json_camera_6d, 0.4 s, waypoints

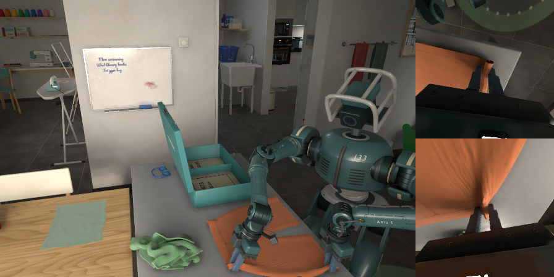R 90 421 996, -35 89 30, 24 39 -89, 17. L 409 424 994, -1 91 40, 24 40 -89, 17. Base. Camera 1550, 0 -93 -36
{"right": {"position": [0.090, 0.421, 0.996], "rotation": [0.904, 0.242, 0.353, 0.242, 0.392, -0.888], "gripper": 0.017}, "left": {"position": [0.409, 0.424, 0.994], "rotation": [0.970, -0.087, 0.226, 0.242, 0.396, -0.886], "gripper": 0.017}, "base": [0.000, 0.000, 0.000]}

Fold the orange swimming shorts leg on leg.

{"right": {"position": [0.088, 0.421, 1.001], "rotation": [0.907, 0.234, 0.350, 0.242, 0.391, -0.888], "gripper": 0.012}, "left": {"position": [0.409, 0.425, 0.999], "rotation": [0.970, -0.091, 0.224, 0.242, 0.391, -0.888], "gripper": 0.011}, "base": [0.000, 0.000, 0.000]}
